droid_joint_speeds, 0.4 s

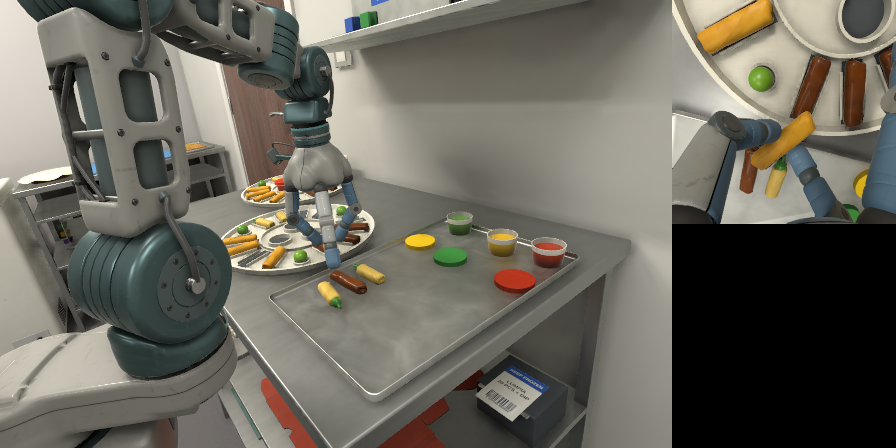R joints 30 -56 0 117 -1 62 55, 485 58 63, 2 2 -100, 88 -47 0, 16, tips 0 -17 158, 118 0 143, 0 19 158, -117 0 143. Torso joints 468. Base. Camera 187 -472 320, 48 80 -37, 82 -56 -14

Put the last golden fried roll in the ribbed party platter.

[-0.51, -0.24, -0.24, 0.29, 0.07, -0.02, 1.80, 0.99, 0.000, 0.000, 0.000, 0.000, 0.000, 0.000, 0.000, 0.000, 0.000, 0.000, 0.000, 0.000, 0.002, 0.000, 0.000, 0.000]
